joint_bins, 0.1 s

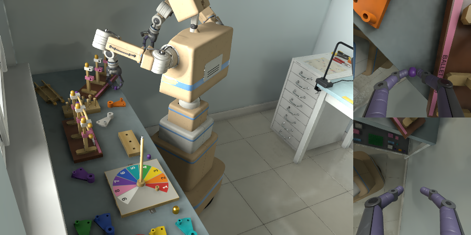R joints 133 6 -113 112 -65 9 -142, 420 -99 181, 37 -1 -93, 85 -40 34, 35, tips 0 -27 146, 0 25 146. L joints 107 23 -118 96 -62 12 7, 415 190 30, -2 -8 -100, 91 41 -5, 15, tips 0 16 146, 0 -16 146. Torso joints 379. Base. Camera -779 1425 1051, 42 -70 -58, -82 -57 9

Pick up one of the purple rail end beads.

128 128 128 128 128 128 128 71 128 128 128 128 128 128 127 128 128 127 129 127 128 0 128 127 128 128 128 128 128 128 128 128
